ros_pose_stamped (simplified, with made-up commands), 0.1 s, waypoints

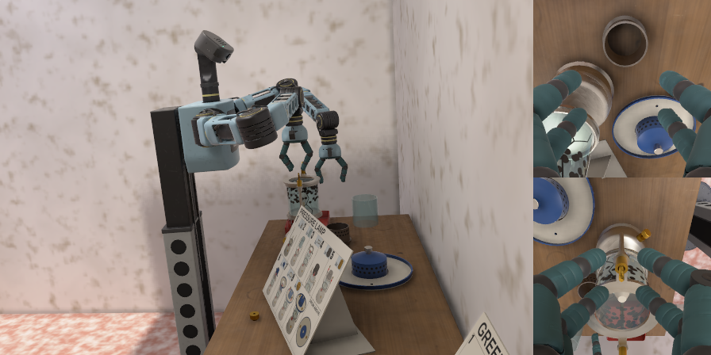R 338 -170 1111, 0 0 -100, -100 9 0, 24, tips 18 -20 131, 19 20 131, -19 20 131, -19 -20 131. L 464 73 1003, 1 -1 -100, 100 -9 1, 62, tips 19 37 131, 19 -41 131, -19 -40 131, -19 41 131. Base. Camera 342 -1699 1414, -7 97 -21, 99 5 -9
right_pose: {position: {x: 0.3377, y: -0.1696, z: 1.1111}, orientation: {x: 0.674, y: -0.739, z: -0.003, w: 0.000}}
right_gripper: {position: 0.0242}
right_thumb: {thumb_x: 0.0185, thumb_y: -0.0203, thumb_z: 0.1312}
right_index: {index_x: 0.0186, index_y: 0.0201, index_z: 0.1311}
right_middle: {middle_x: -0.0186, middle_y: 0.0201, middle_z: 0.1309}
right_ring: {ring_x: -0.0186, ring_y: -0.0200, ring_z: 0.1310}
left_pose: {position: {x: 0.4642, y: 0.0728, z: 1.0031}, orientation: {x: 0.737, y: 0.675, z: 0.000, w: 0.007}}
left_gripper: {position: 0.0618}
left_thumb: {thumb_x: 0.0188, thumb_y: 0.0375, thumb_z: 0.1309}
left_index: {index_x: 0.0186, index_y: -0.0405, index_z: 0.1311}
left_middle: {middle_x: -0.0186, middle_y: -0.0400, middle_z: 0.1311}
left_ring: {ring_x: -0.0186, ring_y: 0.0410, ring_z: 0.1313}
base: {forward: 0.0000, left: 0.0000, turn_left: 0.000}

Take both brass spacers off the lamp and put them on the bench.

right_pose: {position: {x: 0.3378, y: -0.1701, z: 1.1107}, orientation: {x: 0.672, y: -0.741, z: -0.001, w: 0.000}}
right_gripper: {position: 0.0240}
right_thumb: {thumb_x: 0.0185, thumb_y: -0.0208, thumb_z: 0.1312}
right_index: {index_x: 0.0186, index_y: 0.0205, index_z: 0.1312}
right_middle: {middle_x: -0.0186, middle_y: 0.0207, middle_z: 0.1309}
right_ring: {ring_x: -0.0186, ring_y: -0.0204, ring_z: 0.1311}
left_pose: {position: {x: 0.4484, y: 0.0714, z: 1.0979}, orientation: {x: 0.736, y: 0.677, z: 0.000, w: 0.000}}
left_gripper: {position: 0.0327}
left_thumb: {thumb_x: 0.0188, thumb_y: 0.0219, thumb_z: 0.1309}
left_index: {index_x: 0.0186, index_y: -0.0248, index_z: 0.1311}
left_middle: {middle_x: -0.0186, middle_y: -0.0243, middle_z: 0.1311}
left_ring: {ring_x: -0.0186, ring_y: 0.0252, ring_z: 0.1313}
base: {forward: 0.0005, left: -0.0005, turn_left: 0.000}
